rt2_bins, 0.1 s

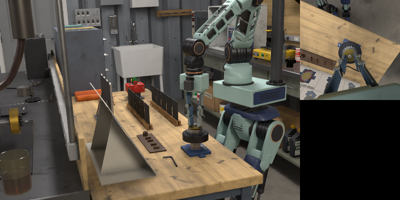R 445 223 968, 0 -1 -100, -40 92 -1, 26. Base. Camera 1286 1398 1419, -47 -85 -24, -87 49 -5

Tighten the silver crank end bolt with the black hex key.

0 128 128 128 128 128 128 207 128 128 128
